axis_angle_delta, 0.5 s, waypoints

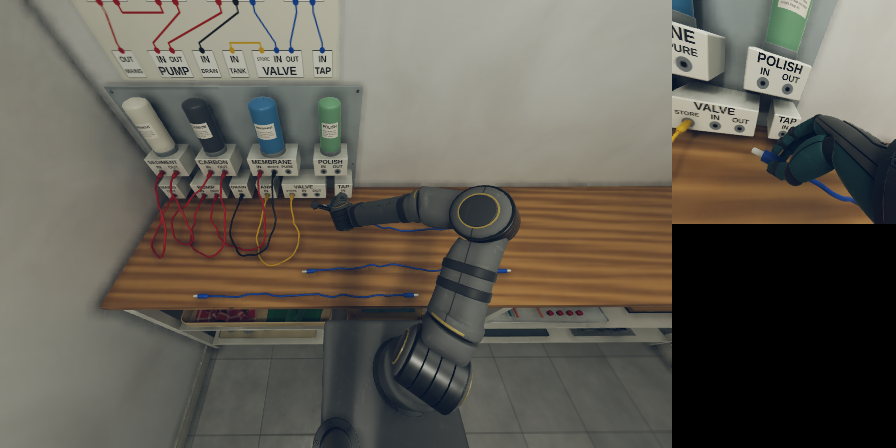R 552 170 944, 34 39 -86, 88 -46 14, 9, tips 14 28 104, 20 49 105, 5 51 105. Base. Head 0 52. Camera 15 159 1538, 61 0 -79, 0 -100 0

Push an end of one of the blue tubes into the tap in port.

position: 1.5 -3.2 4.7; rotation: 0.12 0.06 -0.99 36.0; gripper: 0.0; thumb: 0.2 1.4 -0.5; index: -0.1 -0.7 -0.2; middle: 0.0 -0.6 -0.2
base: 0.0 0.0 0.0
